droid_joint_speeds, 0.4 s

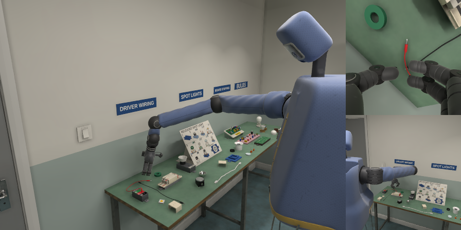R joints 82 38 -97 82 -67 -20 11, 944 -294 880, 31 -7 -95, -48 85 -22, 15, tips 0 -19 158, 15 18 160, -15 18 160. Torso joints 780. Base. Camera 169 916 1584, 41 -88 -22, -91 -42 -2

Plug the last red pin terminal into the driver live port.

[-0.05, -0.29, 0.00, -0.79, -0.31, 0.68, 0.68, 0.91, 0.000, 0.000, 0.000, 0.000, 0.000, 0.000, 0.000, 0.000, 0.000, 0.001, 0.000, 0.000, 0.000]
